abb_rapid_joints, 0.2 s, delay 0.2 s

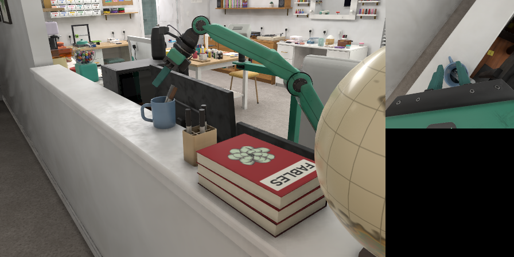R joints 40 26 38 76 4, 465 -389 153, 50 -42 -76, -68 -73 -5, 30. Camera 950 501 389, -53 -77 -37, -82 58 -4
MoveAbsJ [39.9,25.6,38.1,76.1,4.2], vmax, fine, tool0;
g_MoveTo 30.1;

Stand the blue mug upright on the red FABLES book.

MoveAbsJ [39.6,34.0,27.4,83.1,-1.7], vmax, fine, tool0;
